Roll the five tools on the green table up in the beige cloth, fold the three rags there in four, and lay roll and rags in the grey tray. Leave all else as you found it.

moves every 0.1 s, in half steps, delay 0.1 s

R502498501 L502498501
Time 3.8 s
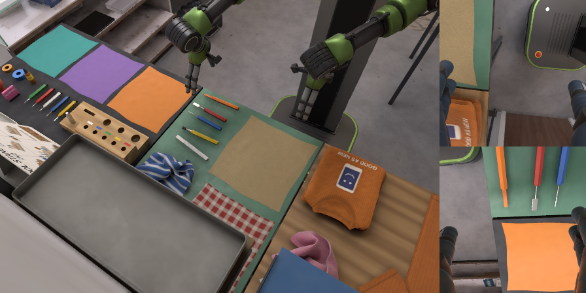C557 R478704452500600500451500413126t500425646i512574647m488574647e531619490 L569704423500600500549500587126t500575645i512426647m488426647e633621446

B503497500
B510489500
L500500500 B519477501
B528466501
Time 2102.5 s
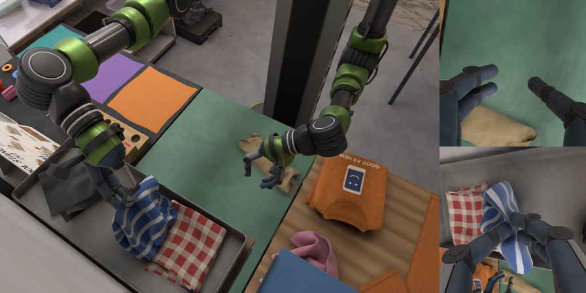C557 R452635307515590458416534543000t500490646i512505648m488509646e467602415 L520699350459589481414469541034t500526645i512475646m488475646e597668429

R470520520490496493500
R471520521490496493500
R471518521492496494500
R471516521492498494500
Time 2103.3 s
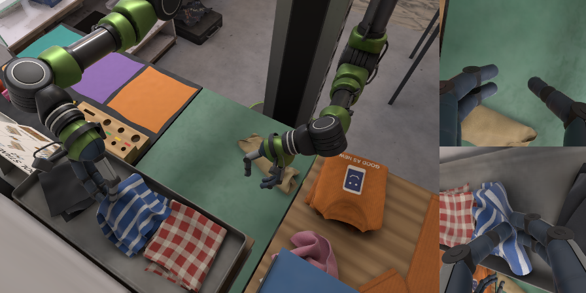C557 R442642312524584450418544535000t500490646i512505648m488509646e460605420 L520699350459589481414469541034t500526645i512475646m488475646e597668430

R477512523489496494500
R479510521490496493500
R481508521492496494500
R488504516495498496500
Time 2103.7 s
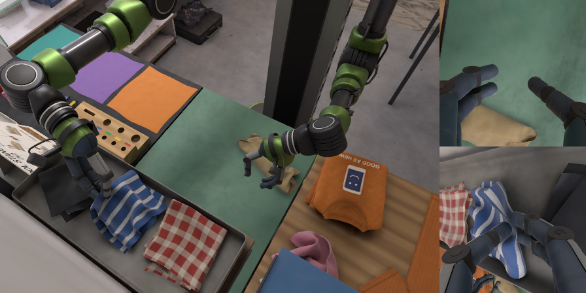C557 R438644315527580447418549531000t500490646i512505648m488509646e457606422 L520699350459589481414469541034t500526645i512475646m488475646e597668429

hold
hold
hold
hold
hold
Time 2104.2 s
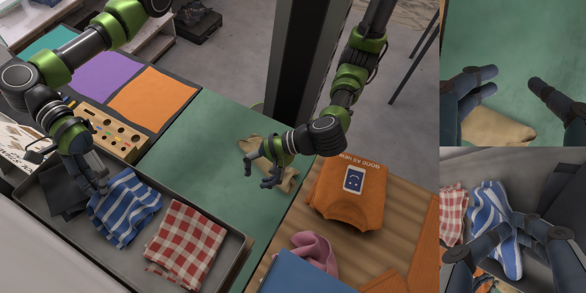C557 R436645316529579445419551530000t500490646i512505648m488509646e456605423 L520699350459589481414469541034t500526645i512475646m488475646e597668429

R505498506
hold
R507498508
hold
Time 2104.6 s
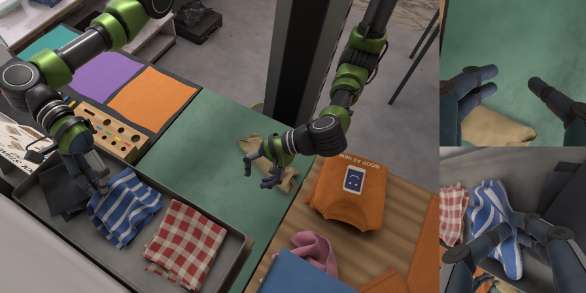C557 R436645317529579445419550530000t500490646i512505648m488509646e456606423 L520699350459589481414469541034t500526645i512475646m488475646e597668429

hold
hold
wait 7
R502498507502504494500
R500500510504508488500
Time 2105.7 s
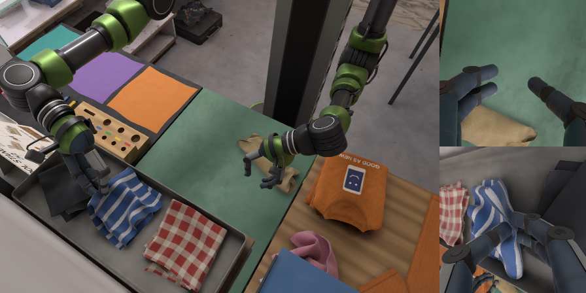C557 R436645317529579445419550530000t500490646i512505648m488509646e456607424 L520699350459589481414469541034t500526645i512475646m488475646e597668429

R499502512505512484500
R499502512506514482500
R499502512508514483500
R500502513506512485500
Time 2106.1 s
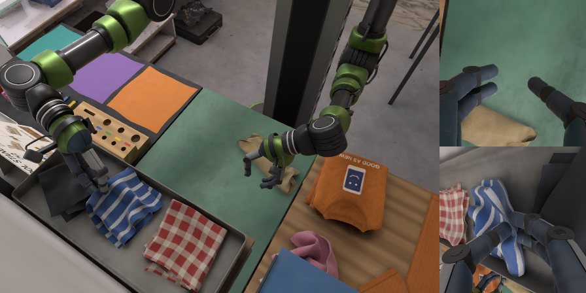C557 R436645318533577446426557537000t500490646i512505648m488509646e456610425 L520699350459589481414469541034t500526645i512475646m488475646e597668429

R500500510503508490500
R502500507502504494500
hold
hold
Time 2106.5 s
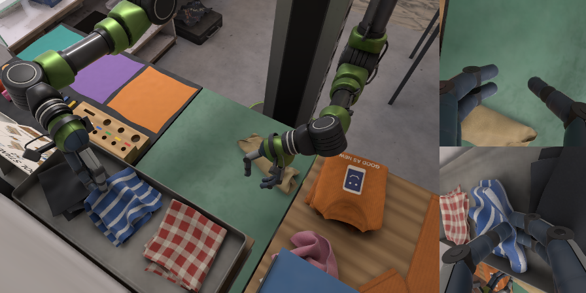C557 R435646319535577446432560542000t500490646i512505648m488509646e456612426 L520699350459589481414469541034t500526645i512475646m488475646e597668429

hold
hold
hold
R503496502t500514493i500487493m500492496
R506494502t500504496i500498496m500499498
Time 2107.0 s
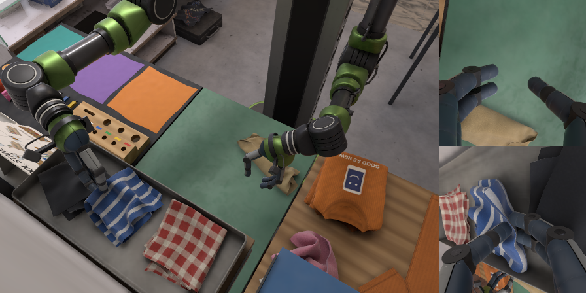C557 R436646319535577447432560542000t500490646i512505648m488509646e456612426 L520699350459589481414469541034t500526645i512475646m488475646e597668429

R507494500t500493499i500511498m500508500
R507494500t500488500i500516499m500511501
R507494500t500486502i500517500m500512502
R507494500t500492501i500510500m500507501
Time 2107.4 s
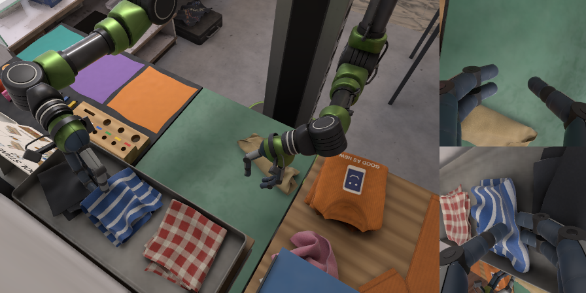C557 R436645318535577447432560542020t500481645i512517646m488518646e456612426 L520699350459589481414469541034t500526645i512475646m488475646e597668429

R507494500i500504500
R507494500
hold
hold
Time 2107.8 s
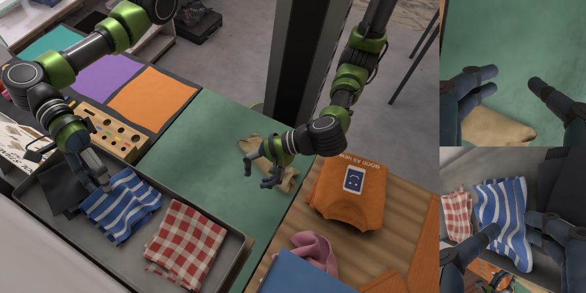C557 R437644318535577447432560542027t500478645i512521646m488521646e457612426 L520699350459589481414469541034t500526645i512475646m488475646e597668429

hold
R500494507m500499500
R497490510
R494484515
R494482515
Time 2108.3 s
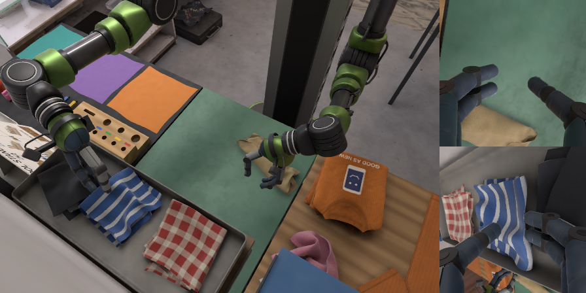C557 R436643319535577447432560542026t500478645i512521646m488521646e456613426 L520699350459589481414469541034t500526645i512475646m488475646e597668429

R492480517
R494478515
R494476518
R494474518
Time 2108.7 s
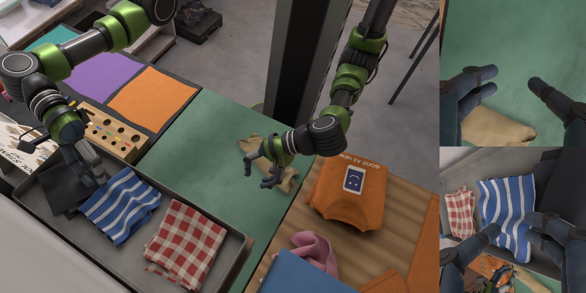C557 R435640321535577446432560542026t500478645i512521646m488521646e456614428 L520699350459589481414469541034t500526645i512475646m488475646e597668429

R494474521
R493472520
R494470521500500503500
R494466521502500504500
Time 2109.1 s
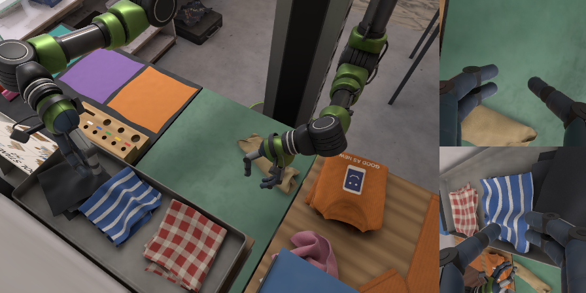C557 R433636324535577446432560542026t500478645i512521646m488521646e455616429 L520699350459589481414469541034t500526645i512475646m488475646e597668429

R496464522502500507500
R495462524504500508500
R496460525504500508500
R497456528505500506500
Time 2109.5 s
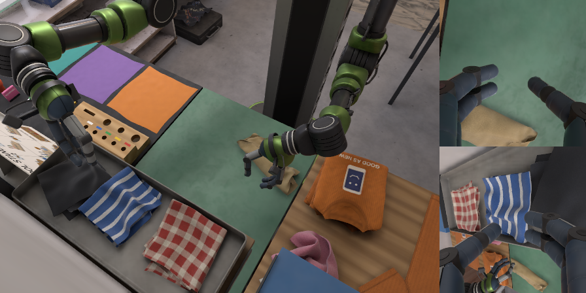C557 R432630328531580448429556543026t500478645i512521646m488521646e455617430 L520699350459589481414469541034t500526645i512475646m488475646e597668429

R497454530504500505500
R497454530504500505500
R499468522
hold
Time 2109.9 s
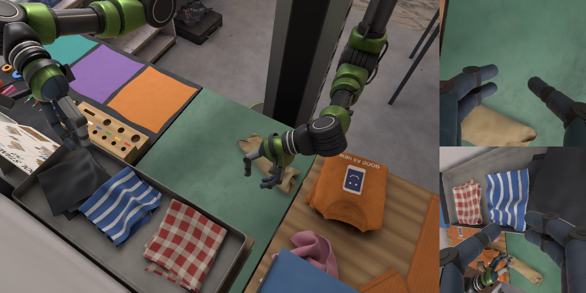C557 R431622333528582450427553544026t500478645i512521646m488521646e454617431 L520699350459589481414469541034t500526645i512475646m488475646e597668429

hold
hold
hold
hold
R502498501
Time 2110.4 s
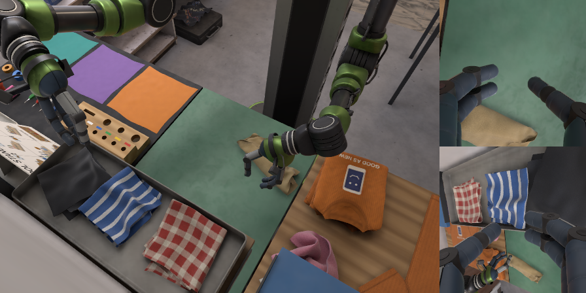C557 R431622333529582450427553544026t500478645i512521646m488521646e454617431 L520699350459589481414469541034t500526645i512475646m488475646e597668429

hold
R501498498
hold
hold
hold
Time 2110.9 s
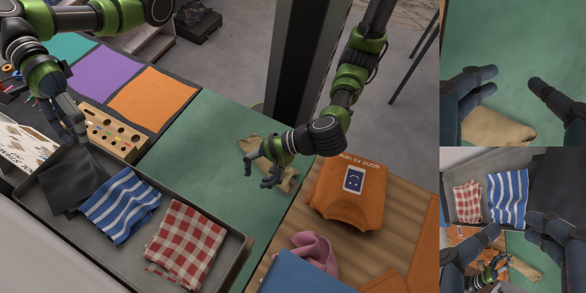C557 R431622332529582450427553544026t500478645i512521646m488521646e454617431 L520699350459589481414469541034t500526645i512475646m488475646e597668429

hold
R502494504 L502496501
R502484504e498482499 L502484501e500486497
R502468504e500466497 L502468501e500470497
R503450502e500450497 L502452501e500454497
R503438502e498440496 L502440501e498448496
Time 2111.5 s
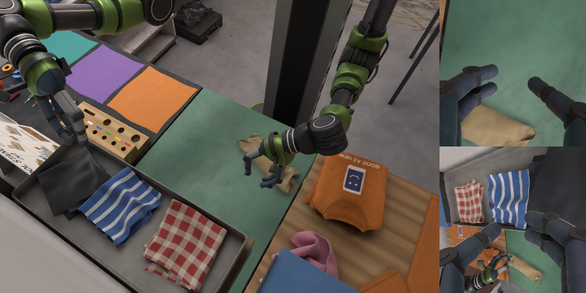C557 R431619332529582450427553544026t500478645i512521646m488521646e454613431 L520696350459589481414469541034t500526645i512475646m488475646e597664429

R503436502e498438496 L500438503e498446496
R502436501e498438496 L502438501e498446496
R502444501e500442497 L502444501e498448496
R502448501e500444497 L502446501e498448496
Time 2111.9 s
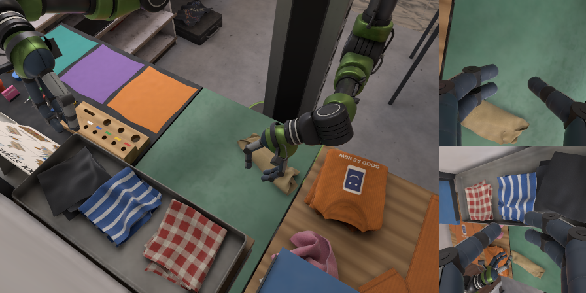C557 R431608332529582450427553544026t500478645i512521646m488521646e453603430 L520686350459589481414469541034t500526645i512475646m488475646e597655429

R503448502e500446497 L502448501e500448497
R503446502e500446497 L502448501e500448497
R503448502e500446497 L502450501e498448499
R503448502e500446497 L502450501e500448497
